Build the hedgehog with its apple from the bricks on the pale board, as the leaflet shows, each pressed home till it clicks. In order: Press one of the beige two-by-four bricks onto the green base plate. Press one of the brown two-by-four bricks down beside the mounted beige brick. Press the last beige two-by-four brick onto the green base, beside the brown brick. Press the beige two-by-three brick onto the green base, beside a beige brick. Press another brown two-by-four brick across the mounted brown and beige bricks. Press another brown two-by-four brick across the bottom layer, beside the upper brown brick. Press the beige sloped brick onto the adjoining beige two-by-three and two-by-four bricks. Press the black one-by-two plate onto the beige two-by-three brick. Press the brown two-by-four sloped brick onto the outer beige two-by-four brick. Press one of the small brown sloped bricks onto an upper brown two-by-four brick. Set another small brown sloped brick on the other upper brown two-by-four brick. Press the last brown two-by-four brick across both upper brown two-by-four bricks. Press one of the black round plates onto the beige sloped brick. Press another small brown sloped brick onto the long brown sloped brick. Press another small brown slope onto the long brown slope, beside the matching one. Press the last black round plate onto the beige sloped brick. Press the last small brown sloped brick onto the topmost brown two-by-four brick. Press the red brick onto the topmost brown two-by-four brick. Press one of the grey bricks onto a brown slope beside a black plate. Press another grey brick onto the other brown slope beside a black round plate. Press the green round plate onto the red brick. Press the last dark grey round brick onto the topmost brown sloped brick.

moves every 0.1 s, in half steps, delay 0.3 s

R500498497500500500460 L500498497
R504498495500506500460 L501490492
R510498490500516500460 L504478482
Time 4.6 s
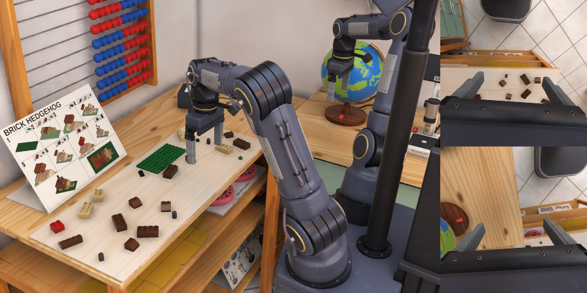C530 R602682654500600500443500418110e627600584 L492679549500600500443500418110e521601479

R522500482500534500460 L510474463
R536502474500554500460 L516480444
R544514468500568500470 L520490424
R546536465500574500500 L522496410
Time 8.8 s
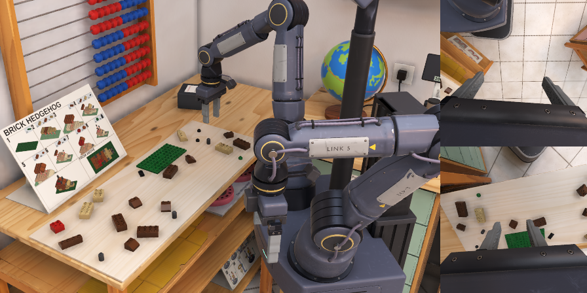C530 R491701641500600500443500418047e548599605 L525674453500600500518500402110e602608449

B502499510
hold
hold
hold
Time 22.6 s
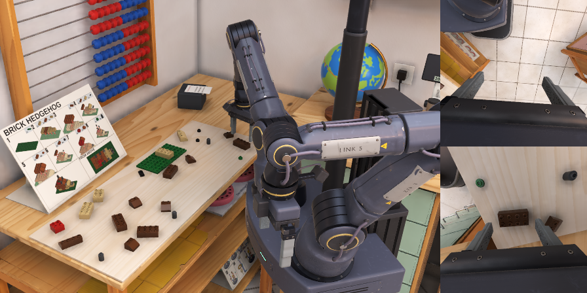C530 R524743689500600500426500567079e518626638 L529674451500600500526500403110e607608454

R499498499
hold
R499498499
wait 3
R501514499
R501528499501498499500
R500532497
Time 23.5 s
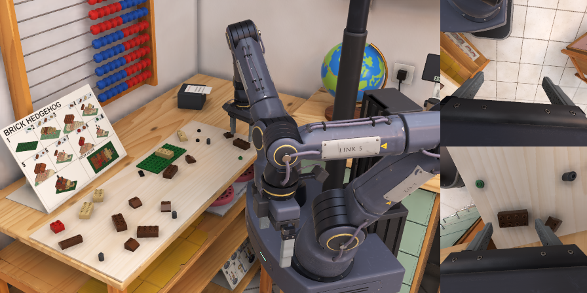C530 R523743689500600500426500567079e518626637 L529674451500600500526500403110e607608454

R499528499
R500520497
R500512500500500500460
R501506499500500500460
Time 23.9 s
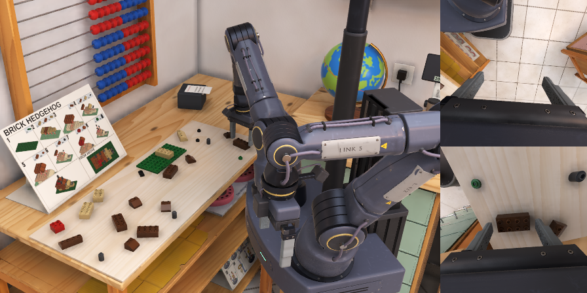C530 R523749689500600500425500566079e517629640 L529674451500600500526500403110e607608454

R501500499500500500460
hold
R501498499500500500460
R500498500500500500490
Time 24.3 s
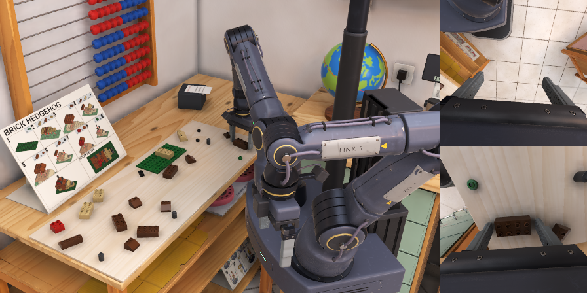C530 R523752689500600500425500566077e517631641 L529674451500600500526500403110e607608454

R500496500500500500490
R501482499500500500490
R499464499
R489446494
R475438488500498500500
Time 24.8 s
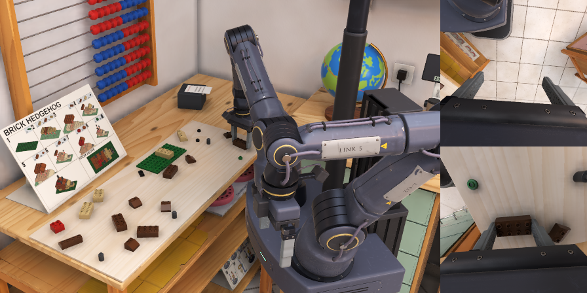C530 R523751689500600500425500566062e517631641 L529674451500600500526500403110e607608454

R451454478500496500500
R426480468500494500500
R406494462500492500500
R389498456500492500500
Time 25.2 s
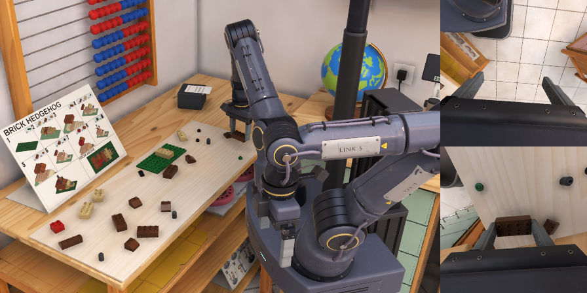C530 R521741688500600500425500566062e517625636 L529674451500600500526500403110e607608454

R385498455500492500500
R381500453499490501500
R384498453500490503500e462504478
R385498455501490501500e461508479
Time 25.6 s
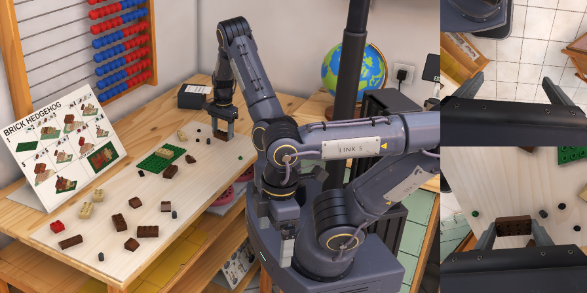C530 R501738681501600500422500562062e510622629 L529674451500600500526500403110e607608454

R384498453500490500500
R387500453500492500500
R394500458501492501500
R405500461499492501500
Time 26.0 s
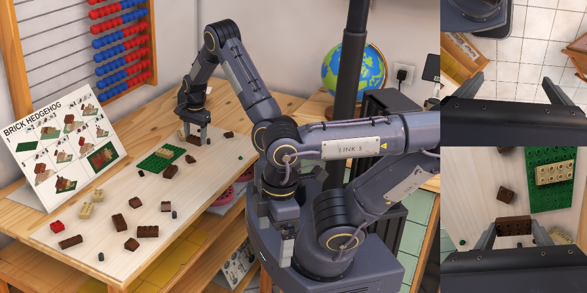C530 R476738671500600500417500556062e501623624 L529674451500600500526500403110e607608454

R430500470499494501500
R450502479501496501500
R478510491501498501500
R494516497
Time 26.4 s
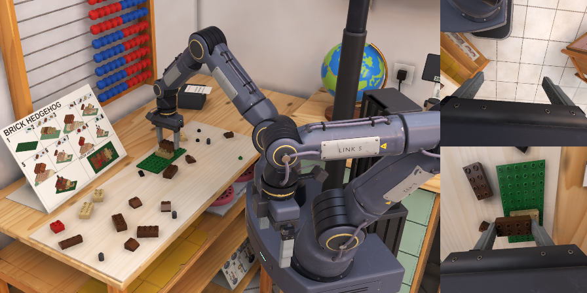C530 R452739662500600500414500551062e491627619 L529674450500600500526500403110e607608454

R503512500
hold
hold
hold
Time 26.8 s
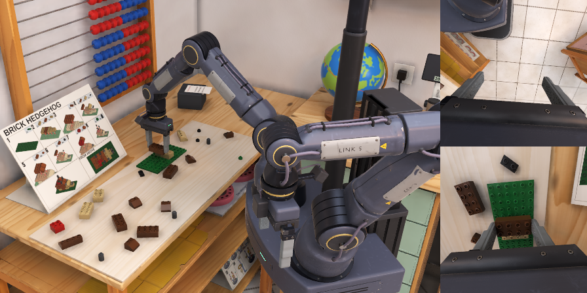C530 R445741659500600500413500549062e487630618 L529674450500600500526500403110e607608454

hold
hold
hold
R503496500
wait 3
R501514499
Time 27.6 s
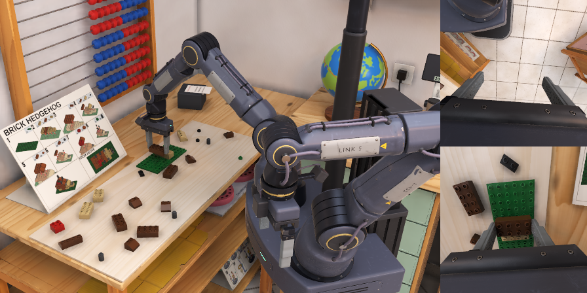C530 R445742659500600500413500549062e487630618 L529674451500600500526500403110e607608454

R501530499
R503530500
R503518500500500500500
R504512502
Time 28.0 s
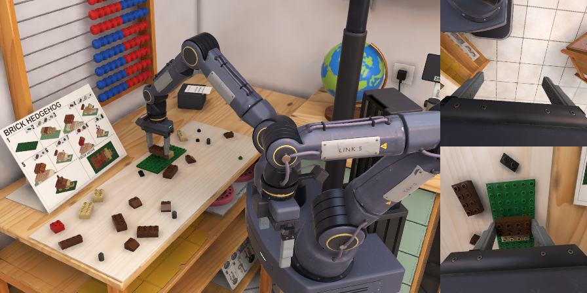C530 R446744659500600500413500549062e486631618 L529674450500600500526500403110e607608454

R504506504
R504504504
R501504501
R503506500
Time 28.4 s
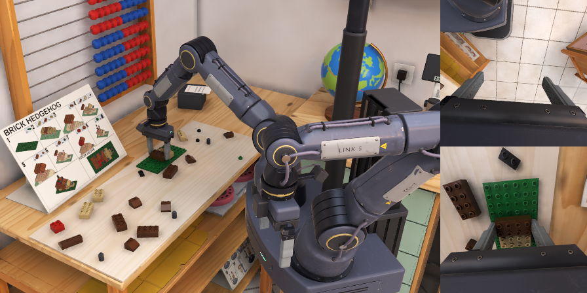C530 R446748659500600500413500549062e485634619 L529674451500600500526500403110e607608454

R501510499
R503518500
R503524500
R503524500
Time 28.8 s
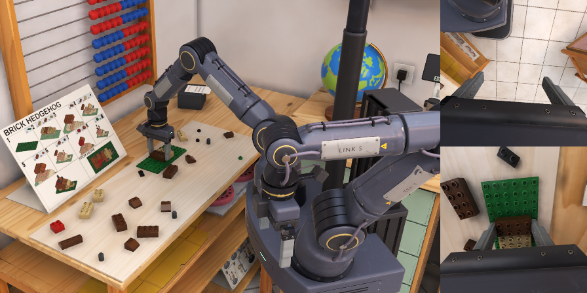C530 R446749660500600500413500549062e484635620 L529674450500600500526500403110e607608454

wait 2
R501510499
R503500497500500500510
R503498497
hold
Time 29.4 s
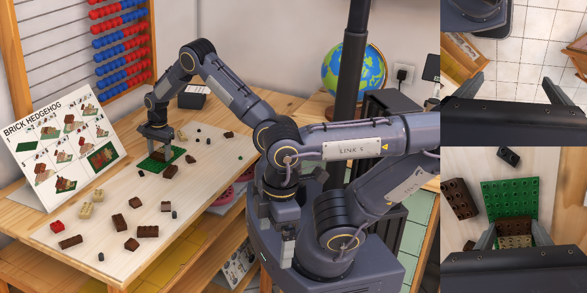C530 R446750660500600500413500549062e484636620 L529674450500600500526500403110e607608454

hold
hold
hold
R501496501
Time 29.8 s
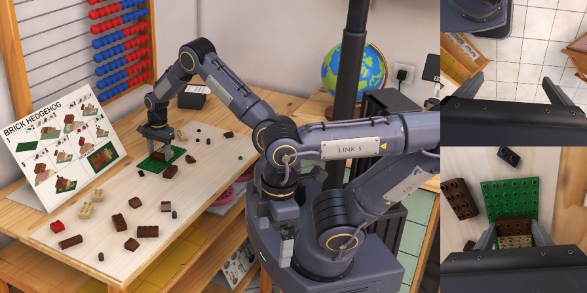C530 R446750660500600500413500549068e484635620 L529674451500600500526500403110e607608454

R501482501
R501466499
R496456487500492500500
R488454476500484500507
R474470455500468500500
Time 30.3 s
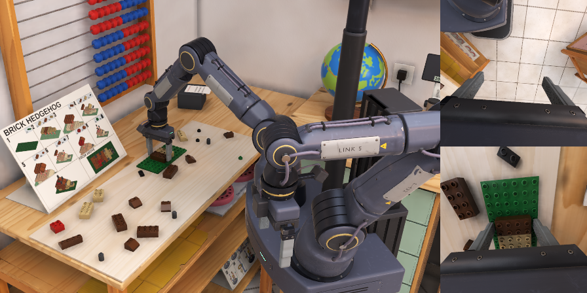C530 R446749660500600500413500549072e485635620 L529674451500600500526500403110e607608454

R462488434500452500500
R448498414500438500500
R440498399500428500500
R438500391499422499500
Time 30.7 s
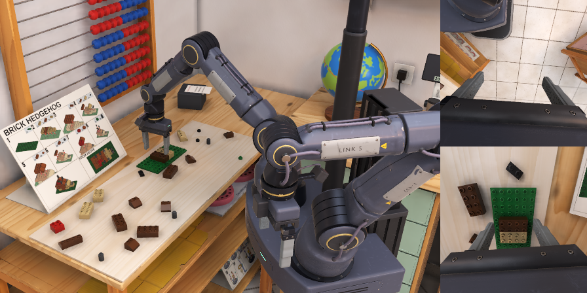C530 R443741655500600500407500537078e486629616 L529674451500600500526500403110e607608454

R439500392500422500500
R438498394500422500500
R438498397500424500500
R438498394500424500500e471524472
